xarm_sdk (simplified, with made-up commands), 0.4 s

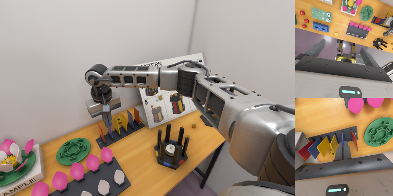R 524 -190 90, 0 0 -100, 5 100 0, 2. L 400 140 469, 0 0 -100, 0 -100 0, 110. Base. Camera 109 -56 483, 65 -52 -55, -63 -78 0
right.set_servo_cartesian([524.0, -189.8, 90.2, -179.9, 0.2, 177.2])
right.set_gripper_position(14)
left.set_servo_cartesian([400.1, 140.2, 469.4, 179.9, 0.0, 0.0])
left.set_gripper_position(850)
base.move(0.0, 0.0, 0.0)

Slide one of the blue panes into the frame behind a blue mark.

right.set_servo_cartesian([523.1, -190.2, 138.3, -180.2, -0.2, 177.2])
right.set_gripper_position(3)
base.move(-0.1, 0.0, 0.0)
